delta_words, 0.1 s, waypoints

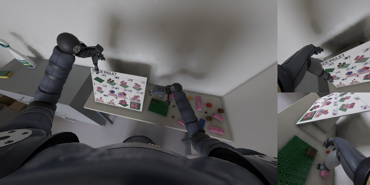R 147 684 384, 6 99 15, -92 0 39, 72, tips 15 4 124, 24 91 126, 6 90 125, -10 40 65, -22 39 59. L -237 397 441, 0 100 0, -9 0 -100, 96, tips 15 12 123, 21 -106 124, 4 -106 125, -13 -107 122, -28 -104 102. Base. Camera 1508, 0 85 52, 100 0 0

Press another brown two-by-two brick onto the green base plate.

R left 4 up 6 away 66 ccw 1 open 21t500489500i500510500m500511500r500500499l500500500 L away 2 B500500500
